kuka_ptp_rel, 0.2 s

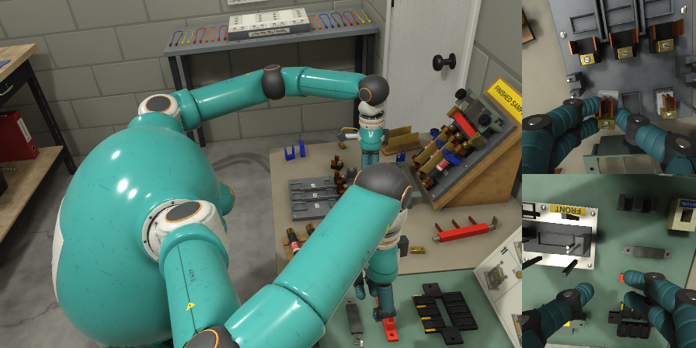R joints 119 120 -77 126 114 -98 -49, 329 -405 174, -1 0 -100, 13 99 0, 28, tips 0 -23 145, 12 22 147, -12 22 147. L joints 111 35 -66 74 93 -95 -56, 552 2 84, -4 -7 -100, 48 87 -8, 10, tips 0 13 145, 12 -13 146, -12 -15 147. Torso joints 409. Base. Camera 82 -790 772, 18 79 -59, 95 -30 -11

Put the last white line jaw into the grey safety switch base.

R: PTP_REL {A1 0.05, A2 0.04, A3 0.07, A4 0.05, A5 0.04, A6 -0.06, A7 0.05}
L: PTP_REL {A1 -1.17, A2 -0.09, A3 -0.18, A4 -4.49, A5 -1.08, A6 1.17, A7 2.39}
L: GRIP(0.0)
